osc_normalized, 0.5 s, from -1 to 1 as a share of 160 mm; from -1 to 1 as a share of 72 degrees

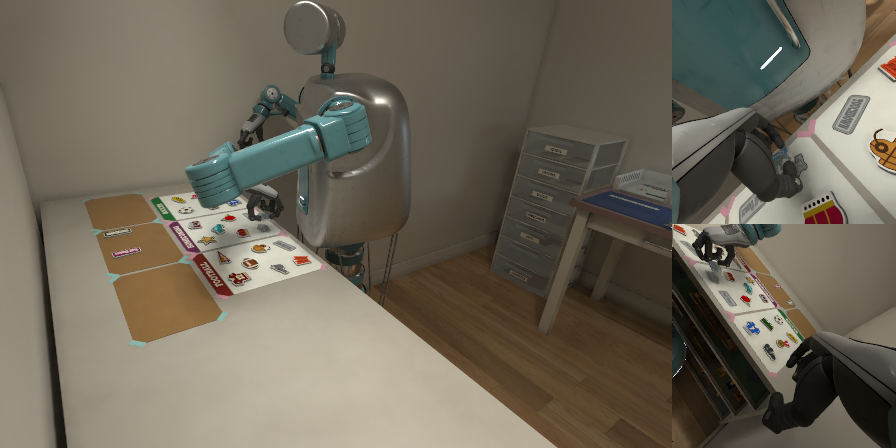R 286 -410 132, 0 0 -100, 76 65 0, 28, tips 16 17 106, 16 77 108, 6 43 74. L 249 2 32, 0 0 -100, 93 36 0, 14, tips 18 -27 107, 18 -66 108, 6 -45 63. Base. Camera 282 1112 535, -20 -89 -41, -98 19 7

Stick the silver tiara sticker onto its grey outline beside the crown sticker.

[0.000, 0.000, 0.000, 0.000, 0.000, 0.000, 0.42, 0.000, 0.000, 0.000, 0.000, 0.000, 0.000, 0.000, 0.000, 0.000, -0.005, -0.008, -0.025, -0.004, -0.001, -0.009, 1.00, 0.000, 0.000, 0.000, 0.000, 0.000, 0.000, 0.000, 0.000, 0.000, 0.000, 0.000, 0.000]
